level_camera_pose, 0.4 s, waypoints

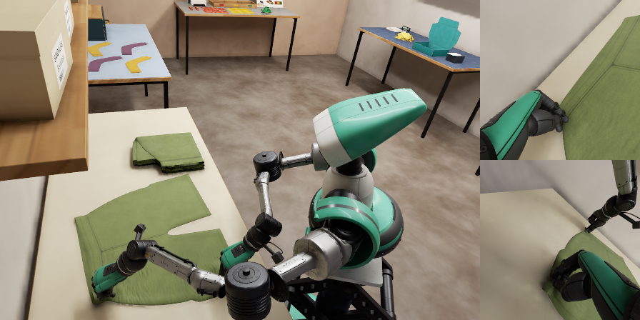R 61 913 681, 0 100 -1, -92 -1 -39, 0, tips 19 45 122, 26 56 126, 6 51 123, -10 43 56, -22 42 51. L -295 919 622, 0 100 0, 99 0 13, 0, tips 15 -56 121, 24 -50 125, 5 -39 120, -9 -40 62, -20 -39 56. Base. Camera 1748, 5 56 83, 100 -9 0
R515728420500600499408499461000t500500500i500500500m500500500r500500500l500500500 L426730405500600500599500513000t500500500i500500500m500500500r500500500l500500500 B500500500

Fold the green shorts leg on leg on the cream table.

R515728420500600499408500461001t503536477i493478489m498485491l501499501 L426729406500600500599500511000t500513503i499500500m501489505r500500499l500499499 B500501500
